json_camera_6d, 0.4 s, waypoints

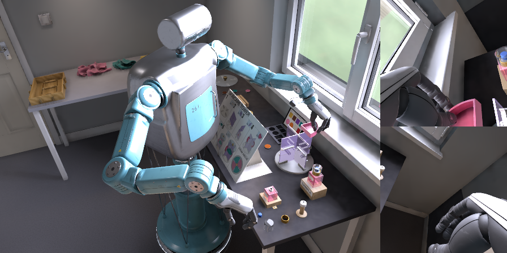R 145 285 923, 8 81 58, 98 4 -19, 21, tips 15 29 125, 21 65 126, 4 65 125. L 577 14 1396, 9 80 59, -79 -31 53, 0, tips 16 -37 124, 21 -51 125, 3 -50 125. Base. Camera 1844, -8 -81 -58
{"right": {"position": [0.145, 0.285, 0.923], "rotation": [0.179, -0.588, 0.789, 0.980, 0.040, -0.193], "gripper": 0.021, "thumb": [0.015, 0.029, 0.125], "index": [0.021, 0.065, 0.126], "middle": [0.004, 0.065, 0.125]}, "left": {"position": [0.577, 0.014, 1.396], "rotation": [-0.611, 0.509, -0.607, -0.787, -0.308, 0.534], "gripper": 0.000, "thumb": [0.016, -0.037, 0.124], "index": [0.021, -0.051, 0.125], "middle": [0.003, -0.050, 0.125]}, "base": [0.000, 0.000, 0.000]}

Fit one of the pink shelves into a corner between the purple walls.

{"right": {"position": [0.145, 0.285, 0.923], "rotation": [0.179, -0.589, 0.788, 0.980, 0.039, -0.193], "gripper": 0.021, "thumb": [0.016, 0.029, 0.125], "index": [0.021, 0.065, 0.126], "middle": [0.004, 0.065, 0.125]}, "left": {"position": [0.577, 0.027, 1.386], "rotation": [-0.567, 0.525, -0.634, -0.818, -0.272, 0.506], "gripper": 0.000, "thumb": [0.016, -0.048, 0.121], "index": [0.020, -0.043, 0.122], "middle": [0.004, -0.045, 0.122]}, "base": [0.000, 0.000, 0.000]}
